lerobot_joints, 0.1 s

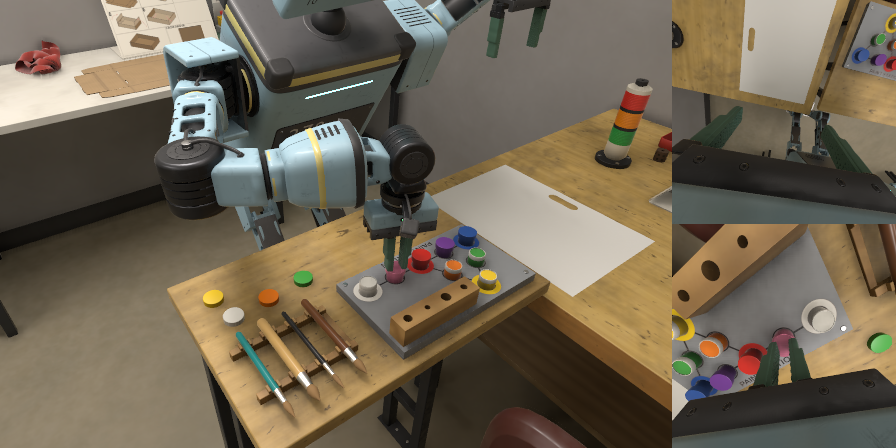R joints 121 30 -87 99 -89 93 -91, 515 -118 54, 1 -1 -100, -34 -94 0, 15. L joints 8 126 60 111 134 -103 52, 364 285 316, 0 0 -100, 0 -100 0, 110. Torso joints 358. Base. Camera 990 -563 610, -67 45 -59, 56 83 0
{"right_j1.pos": 121.4, "right_j2.pos": 29.9, "right_j3.pos": -87.3, "right_j4.pos": 98.6, "right_j5.pos": -89.5, "right_j6.pos": 93.2, "right_j7.pos": -91.4, "right_grip.pos": 13, "left_j1.pos": 8.4, "left_j2.pos": 126.3, "left_j3.pos": 59.8, "left_j4.pos": 111.4, "left_j5.pos": 134.0, "left_j6.pos": -102.9, "left_j7.pos": 52.3, "left_grip.pos": 100, "t1.pos": 357.5, "forward.pos": 0.0, "left.pos": 0.0, "turn_left.pos": 0.0}

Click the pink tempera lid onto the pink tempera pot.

{"right_j1.pos": 121.9, "right_j2.pos": 32.7, "right_j3.pos": -86.8, "right_j4.pos": 101.2, "right_j5.pos": -88.4, "right_j6.pos": 94.1, "right_j7.pos": -91.5, "right_grip.pos": 13, "left_j1.pos": 8.6, "left_j2.pos": 126.5, "left_j3.pos": 59.9, "left_j4.pos": 111.3, "left_j5.pos": 134.2, "left_j6.pos": -103.0, "left_j7.pos": 52.4, "left_grip.pos": 100, "t1.pos": 356.8, "forward.pos": -0.1, "left.pos": 0.0, "turn_left.pos": 0.0}
